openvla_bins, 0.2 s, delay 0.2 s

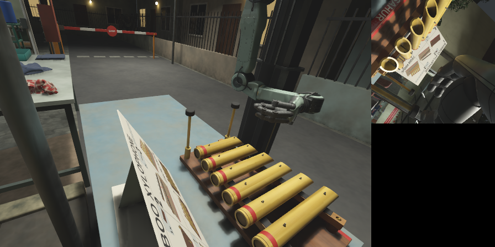R 282 -55 674, -98 -18 12, -19 44 -88, 40, tips 20 26 149, 30 85 150, 8 85 150, -14 49 79. Base. Camera 463, 9 -88 -48

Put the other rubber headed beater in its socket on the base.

done
